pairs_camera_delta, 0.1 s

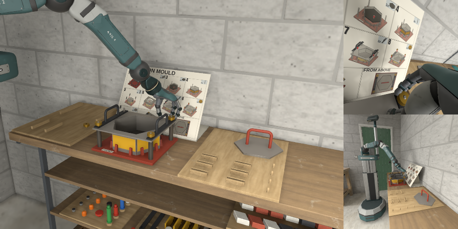R -22 5 1225, -5 88 47, 96 -10 28, 36, tips 16 25 124, 22 68 126, 9 84 128. Base. Camera 553, 3 -94 -35

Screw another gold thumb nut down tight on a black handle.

position x=+18 y=+9 z=-18 rotation rx=-0.2 ry=+1.5 rz=+1.8 grip=-10 thumb thumb_x=+0 thumb_y=+0 thumb_z=+0 index index_x=+0 index_y=+0 index_z=+0 middle middle_x=-5 middle_y=-23 middle_z=-6 | base forward=+0 left=+0 turn_left=-0.2
